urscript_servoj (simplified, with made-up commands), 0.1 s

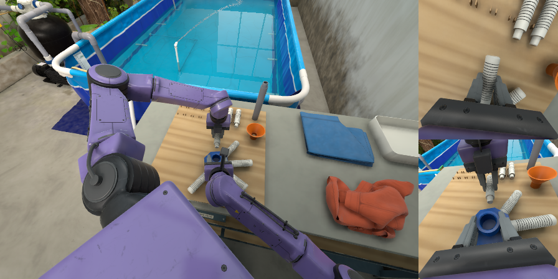R joints 48 -8 88 93 -18 72 40, 357 291 95, 54 64 -55, 77 -64 0, 46. L joints 112 75 48 110 59 79 56, 462 389 72, 8 7 -99, 67 -74 0, 26. Torso joints 770. Base. Head 47 53. Camera 100 55 678, 41 44 -80, 73 -68 0
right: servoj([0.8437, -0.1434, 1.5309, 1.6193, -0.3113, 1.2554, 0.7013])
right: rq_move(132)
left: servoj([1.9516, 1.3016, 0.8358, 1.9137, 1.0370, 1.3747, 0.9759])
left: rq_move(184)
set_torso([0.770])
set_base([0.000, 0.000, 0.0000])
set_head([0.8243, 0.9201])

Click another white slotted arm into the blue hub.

right: servoj([0.8212, -0.1921, 1.5172, 1.5932, -0.4330, 1.3771, 0.7607])
right: rq_move(159)
left: servoj([1.9159, 1.2952, 0.8222, 1.9437, 1.0144, 1.3388, 1.0494])
left: rq_move(254)
set_base([0.000, 0.000, -0.0005])
set_head([0.8227, 0.9188])
